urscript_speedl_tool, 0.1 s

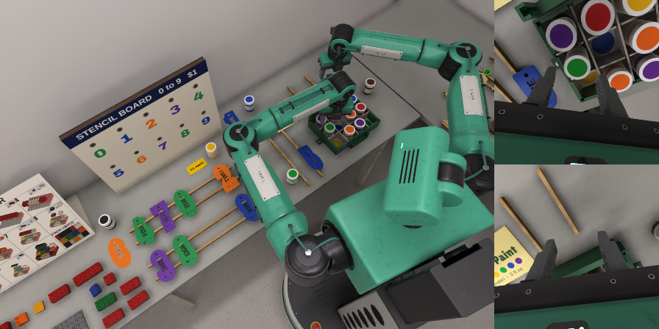R 254 1097 936, -5 99 11, 97 2 24, 55. L 241 1113 724, 0 100 0, 100 0 -2, 55. Base. Camera 1221, -6 89 45, 100 7 0

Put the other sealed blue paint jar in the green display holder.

speedl(in_tool([0.013, -0.245, 0.021, 0.03, 0.10, -0.25]), a=5) # right
rq_move(126) # right
speedl(in_tool([-0.027, -0.236, 0.001, -0.01, 0.01, -0.33]), a=5) # left
rq_move(129) # left
set_base([0.000, 0.000, 0.00])
